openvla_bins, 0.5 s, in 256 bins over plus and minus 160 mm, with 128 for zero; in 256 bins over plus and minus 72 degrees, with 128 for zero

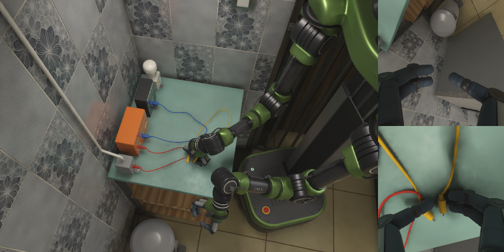R 32 161 1469, -5 55 83, 82 50 -28, 23, tips 0 -20 128, 12 20 129, -12 20 130. L 34 356 1172, -54 50 68, 48 84 -23, 24, tips 0 21 130, 12 -20 130, -12 -20 130. Base. Camera 2156, -2 -46 -89

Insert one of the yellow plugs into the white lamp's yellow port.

128 128 127 128 128 128 24 128 133 128 128 123 128 128 121 128 128 128 128 128 128 128 50 128 128 128 128 128 128 128 128 128 128 128 128
